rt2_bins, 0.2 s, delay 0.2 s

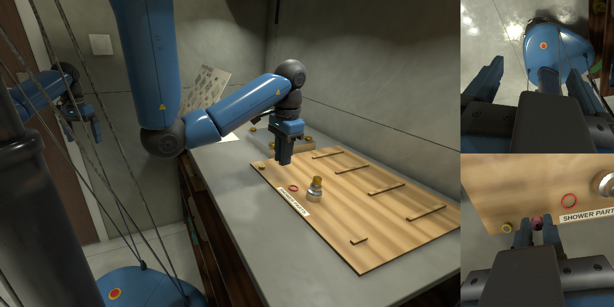R 286 -445 76, 4 -4 -100, -75 -66 0, 19. L 242 260 46, 0 0 -100, 25 -97 0, 94. Base. Camera -293 -485 377, 84 29 -46, 33 -94 1

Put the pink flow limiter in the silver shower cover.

0 166 134 132 128 127 128 212 128 128 128 128 128 128 0 128 128 128
